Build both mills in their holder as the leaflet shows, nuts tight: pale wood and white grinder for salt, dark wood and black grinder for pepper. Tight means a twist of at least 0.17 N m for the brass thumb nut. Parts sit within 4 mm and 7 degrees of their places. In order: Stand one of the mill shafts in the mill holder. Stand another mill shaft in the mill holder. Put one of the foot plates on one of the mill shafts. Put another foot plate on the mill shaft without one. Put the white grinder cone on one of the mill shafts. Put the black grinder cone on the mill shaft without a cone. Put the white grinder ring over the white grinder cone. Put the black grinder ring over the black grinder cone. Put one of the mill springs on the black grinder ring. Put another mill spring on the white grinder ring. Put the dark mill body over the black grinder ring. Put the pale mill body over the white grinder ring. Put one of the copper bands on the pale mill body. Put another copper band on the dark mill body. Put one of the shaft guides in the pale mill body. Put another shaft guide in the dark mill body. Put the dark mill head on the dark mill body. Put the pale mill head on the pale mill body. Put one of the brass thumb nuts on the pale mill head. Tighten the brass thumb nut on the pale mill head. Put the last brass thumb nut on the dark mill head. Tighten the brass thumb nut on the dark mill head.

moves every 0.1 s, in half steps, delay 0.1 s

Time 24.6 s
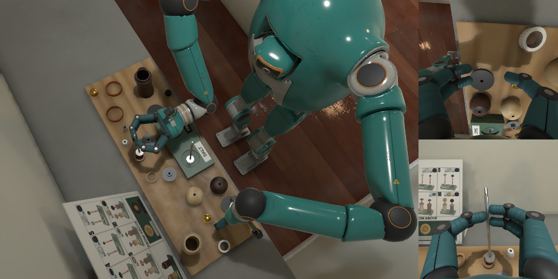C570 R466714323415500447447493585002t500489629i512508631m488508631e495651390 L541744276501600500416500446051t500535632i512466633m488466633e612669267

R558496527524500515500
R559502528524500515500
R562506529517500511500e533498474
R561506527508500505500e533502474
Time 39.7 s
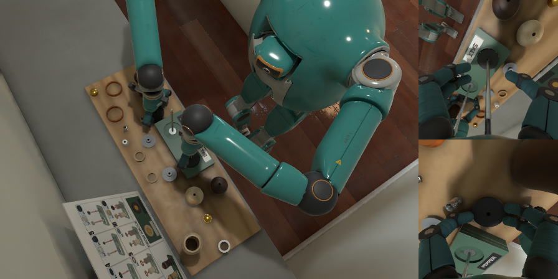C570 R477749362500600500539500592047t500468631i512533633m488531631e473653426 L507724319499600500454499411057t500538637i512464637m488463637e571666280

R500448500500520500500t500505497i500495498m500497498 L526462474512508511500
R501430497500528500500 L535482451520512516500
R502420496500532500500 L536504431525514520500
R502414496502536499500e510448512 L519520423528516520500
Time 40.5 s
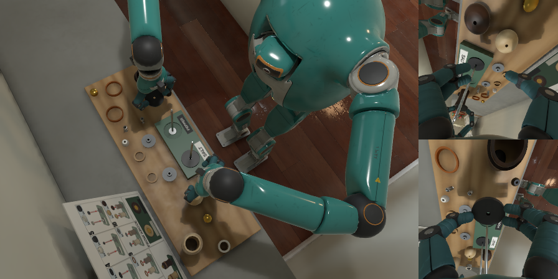C570 R478719360500600499573500568047t500468630i512532632m488530630e477635431 L512723298480593531439513422057t500538637i512464637m488463637e596671269

R518416476500538500500e523456487 L468514476514506507500
R529432464500536500500e525464472 L482508488507502503500
R537452454500534500500e526474459 L493502497501500502500
R542482447500534500500e524488449 L500498500
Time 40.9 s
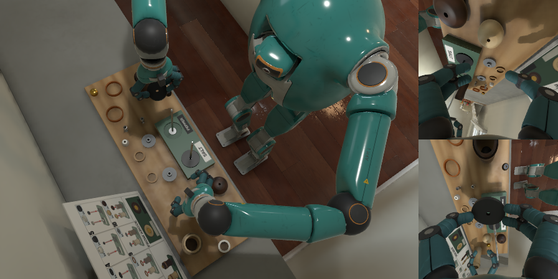C570 R482702355500600500589500545047t500468630i512532632m488530630e482626428 L505727292477587543434518427057t500538637i512464637m488463637e592677271

R542508447500530500500e522498445
R530520461500522500500e515504457
R518512476500514500500
R509506492
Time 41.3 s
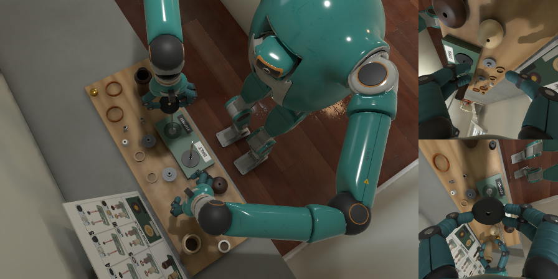C570 R491701344500600500597500523047t500468630i512532632m488530630e487624416 L505727292476587542434518427057t500538637i512464637m488463637e592677271

R503502498497502499500
R500500500
hold
hold
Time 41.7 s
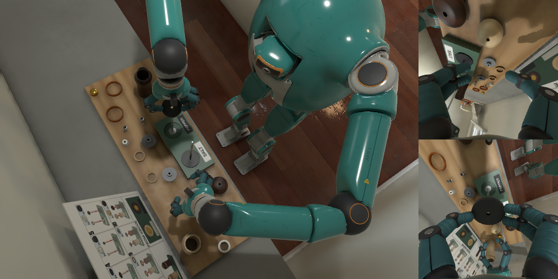C570 R491702343500600499598500521047t500468630i512532632m488530630e487624416 L505727292476588542434517427057t500538637i512464637m488463637e592676271

hold
hold
R498502501496500501500
R498502501491500501500
R499506503485500503500
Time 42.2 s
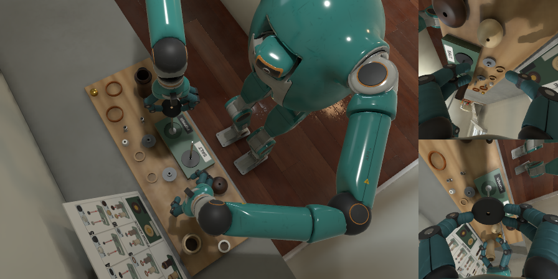C570 R491702343500600497598501521047t500468630i512532632m488530630e486624417 L505727292476587542434517427057t500538637i512464637m488463637e592677271

R499508503480500506500
R499508503483500504500
R501508502488498500500
R500514500
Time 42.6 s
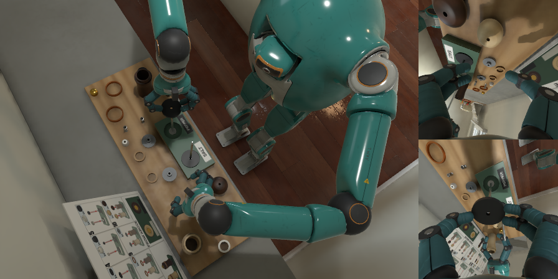C570 R491704344497599485598506521047t500468630i512532632m488530630e484624423 L505727292476587542434517427057t500538637i512464637m488463637e592677271

R500518500498500501500
R500528500e500504493
R500538500t500506497i500496499m500498500e498512487
R500554500e493524486
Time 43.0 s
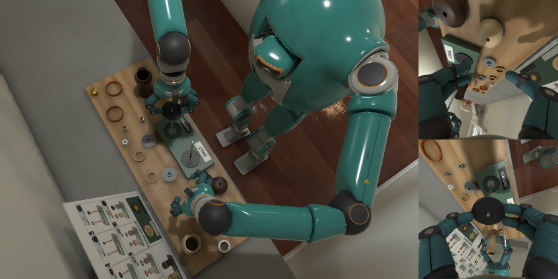C570 R491709344497599483598507521047t500468630i512532632m488530630e483625423 L505727292476588542434517427057t500538637i512464637m488463637e592677271

R500566500e492528484
R501564502e494528483
R500548500e496522486
R500532500
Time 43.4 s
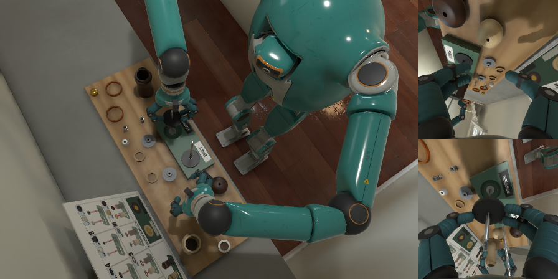C570 R491723344497599483598507521047t500468630i512533632m488531631e482631419 L504726292476588542434517427057t500538637i512464637m488463637e592676271

R501526502
R500512500
hold
hold
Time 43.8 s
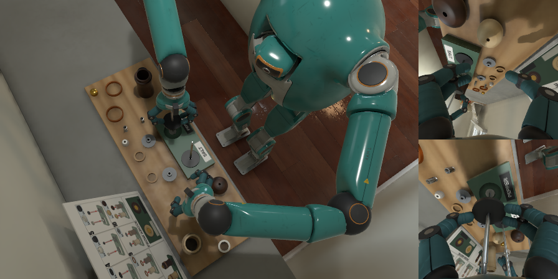C570 R491726344497599483598507521047t500468630i512533632m488531631e481633418 L505727292476588542434517427057t500538637i512464637m488463637e592676271

hold
R500500500t500503499i500497500m500498500 L486504512t500493494i500508494m500508493
Rt500501500i500499500m500499500 L467510526t500488493i500512494m500512493
R498502501t500499501i500501502m500502500 L446518545
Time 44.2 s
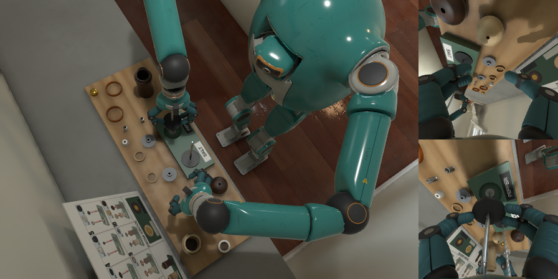C570 R491726344497599483598507521047t500468630i512533632m488531631e481633418 L502727293476587542434517427049t500534634i512468634m488468634e591677271

Rt500497504i500503504m500503502 L431522559i500508498m500508498
Rt500496506i500503505m500505504 L424526566
R499498503t500497504m500505506 L421524566t500498500
R498494516 L423524565t500497500i500500499m500499500
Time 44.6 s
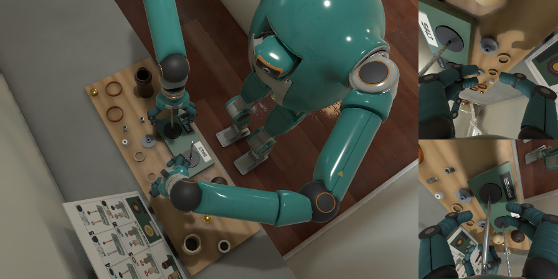C570 R491727344497599483598507521054t500464635i512537637m488535634e481633418 L487732306476587542434518427031t500526629i512477631m488477631e577680278

R494490530t500499500 L424524566i500501500m500501500
R488486548 L422526567
R489484560499502498500e492478558 L422526567m500501500
R497490554497512495500t500499501 L423524565
